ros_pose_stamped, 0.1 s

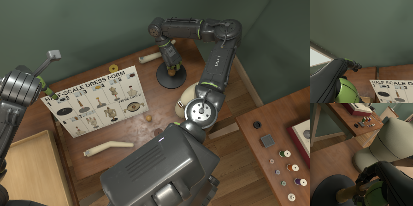R 287 -448 144, -1 1 -100, -97 23 1, 21, tips 15 26 125, 24 63 126, 6 62 125, -10 40 66, -21 39 60. L 492 8 491, 0 0 -100, -100 0 0, 96, tips 15 12 123, 23 -106 124, 6 -106 125, -10 -40 66, -21 -39 59. Base. Camera 69 -40 1109, 17 -19 -97, -79 -61 -1
right_pose: {position: {x: 0.2870, y: -0.4484, z: 0.1439}, orientation: {x: -0.622, y: 0.783, z: 0.008, w: 0.001}}
right_gripper: {position: 0.0214}
right_thumb: {thumb_x: 0.0152, thumb_y: 0.0262, thumb_z: 0.1247}
right_index: {index_x: 0.0242, index_y: 0.0629, index_z: 0.1256}
right_middle: {middle_x: 0.0063, middle_y: 0.0623, middle_z: 0.1254}
right_ring: {ring_x: -0.0095, ring_y: 0.0399, ring_z: 0.0658}
right_little: {little_x: -0.0214, little_y: 0.0391, little_z: 0.0596}
left_pose: {position: {x: 0.4917, y: 0.0081, z: 0.4909}, orientation: {x: 0.707, y: -0.707, z: -0.002, w: 0.001}}
left_gripper: {position: 0.0960}
left_thumb: {thumb_x: 0.0151, thumb_y: 0.0123, thumb_z: 0.1230}
left_index: {index_x: 0.0232, index_y: -0.1055, index_z: 0.1243}
left_middle: {middle_x: 0.0059, middle_y: -0.1062, middle_z: 0.1253}
left_ring: {ring_x: -0.0102, ring_y: -0.0398, ring_z: 0.0659}
left_little: {little_x: -0.0213, little_y: -0.0393, little_z: 0.0594}
base: {forward: 0.0000, left: 0.0000, turn_left: 0.000}

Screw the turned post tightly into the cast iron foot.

right_pose: {position: {x: 0.2866, y: -0.4492, z: 0.1426}, orientation: {x: -0.525, y: 0.851, z: 0.004, w: 0.002}}
right_gripper: {position: 0.0040}
right_thumb: {thumb_x: 0.0162, thumb_y: 0.0400, thumb_z: 0.1217}
right_index: {index_x: 0.0231, index_y: 0.0601, index_z: 0.1241}
right_middle: {middle_x: 0.0063, middle_y: 0.0595, middle_z: 0.1234}
right_ring: {ring_x: -0.0095, ring_y: 0.0404, ring_z: 0.0633}
right_little: {little_x: -0.0209, little_y: 0.0391, little_z: 0.0571}
left_pose: {position: {x: 0.4915, y: 0.0078, z: 0.4909}, orientation: {x: 0.707, y: -0.707, z: -0.002, w: 0.001}}
left_thumb: {thumb_x: 0.0151, thumb_y: 0.0120, thumb_z: 0.1231}
left_index: {index_x: 0.0231, index_y: -0.1057, index_z: 0.1242}
left_middle: {middle_x: 0.0060, middle_y: -0.1062, middle_z: 0.1253}
left_ring: {ring_x: -0.0103, ring_y: -0.0405, ring_z: 0.0664}
left_little: {little_x: -0.0207, little_y: -0.0389, little_z: 0.0596}
base: {forward: -0.0001, left: 0.0001, turn_left: 0.000}
